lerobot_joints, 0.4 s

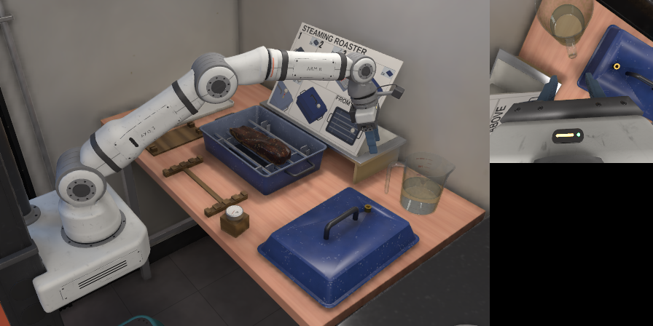R joints 21 53 47 -11 66 -144, 763 -316 1048, 17 -25 -95, -81 -58 0, 55. Torso joints 504. Base. Camera -194 -1014 1781, 49 66 -57, 80 -60 -2
{"j1.pos": 21.5, "j2.pos": 52.8, "j3.pos": 46.9, "j4.pos": -10.6, "j5.pos": 65.8, "j6.pos": -143.8, "grip.pos": 50, "t1.pos": 503.5, "forward.pos": 0.0, "left.pos": 0.0, "turn_left.pos": 0.0}

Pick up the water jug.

{"j1.pos": 23.1, "j2.pos": 55.8, "j3.pos": 41.4, "j4.pos": -10.4, "j5.pos": 66.0, "j6.pos": -148.7, "grip.pos": 50, "t1.pos": 503.5, "forward.pos": 0.0, "left.pos": 0.0, "turn_left.pos": 0.0}
